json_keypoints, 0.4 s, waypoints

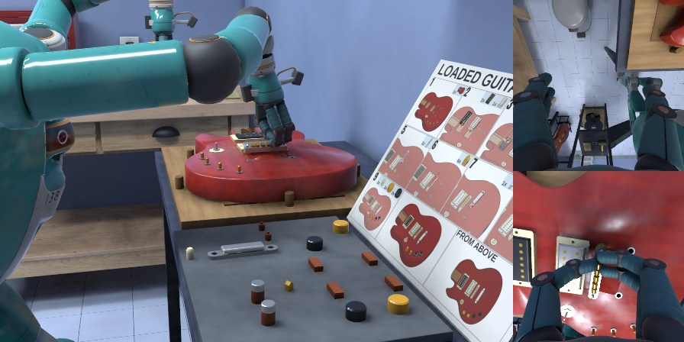R 558 65 921, 21 6 -98, 30 -95 1, 1, tips 0 -10 130, 12 6 130, -12 9 131. L 340 417 1026, 1 0 -100, 0 -100 0, 126, tips 0 75 145, 12 -74 147, -12 -74 147. Base. Camera 366 -1059 1209, 13 95 -29, 99 -13 0
{"right": {"points": [531.9, 58.7, 1038.3, 554.5, 75.3, 921.1, 560.6, 55.6, 921.3], "thumb": [0.0, -10.0, 130.0], "index": [11.5, 6.5, 129.6], "middle": [-11.5, 9.0, 131.2]}, "left": {"points": [339.8, 417.1, 1145.8, 340.4, 344.3, 1025.7, 340.5, 490.4, 1026.0], "thumb": [0.0, 75.1, 145.4], "index": [11.5, -74.1, 146.5], "middle": [-11.5, -74.1, 146.5]}, "base": [0.0, 0.0, 0.000]}

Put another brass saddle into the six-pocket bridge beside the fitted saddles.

{"right": {"points": [531.9, 58.7, 1037.9, 553.7, 77.9, 920.7, 561.4, 53.0, 921.0], "thumb": [0.0, -13.1, 130.4], "index": [11.5, 9.5, 129.6], "middle": [-11.5, 11.9, 131.1]}, "left": {"points": [340.1, 417.1, 1145.8, 340.7, 344.3, 1025.7, 340.7, 490.4, 1026.0]}, "base": [0.0, 0.1, 0.000]}
